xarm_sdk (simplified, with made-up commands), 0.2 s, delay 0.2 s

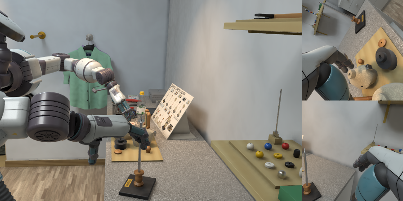R 679 -447 324, 9 52 -85, 88 35 31, 119, tips 21 -14 152, 30 130 154, 6 130 155. L 590 370 170, 48 23 -85, -44 90 -1, 106, tips 21 5 153, 34 -121 155, 9 -121 155. Base. Camera 804 -1164 660, -5 97 -25, 100 7 5
right.set_servo_cartesian([678.8, -446.6, 323.8, 159.9, -25.5, 120.7])
right.set_gripper_position(850)
right.move_thumb(21.3, -13.6, 151.9)
right.move_index(29.9, 129.6, 153.6)
right.move_middle(5.8, 130.3, 154.5)
left.set_servo_cartesian([589.5, 369.8, 169.8, -179.2, 32.1, -153.3])
left.set_gripper_position(756)
left.move_thumb(21.2, 5.1, 153.4)
left.move_index(33.6, -121.3, 155.0)
left.move_middle(9.1, -121.0, 154.6)
base.move(0.0, 0.0, 0.0)

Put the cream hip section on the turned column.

right.set_servo_cartesian([679.2, -446.9, 323.4, 160.0, -25.5, 120.6])
right.move_thumb(21.2, -13.5, 151.9)
right.move_index(30.0, 129.5, 153.6)
right.move_middle(5.7, 130.2, 154.5)
left.set_servo_cartesian([567.9, 408.0, 137.6, -179.6, 31.8, -156.7])
left.set_gripper_position(752)
left.move_thumb(21.3, 5.0, 153.4)
left.move_middle(9.0, -121.4, 154.6)
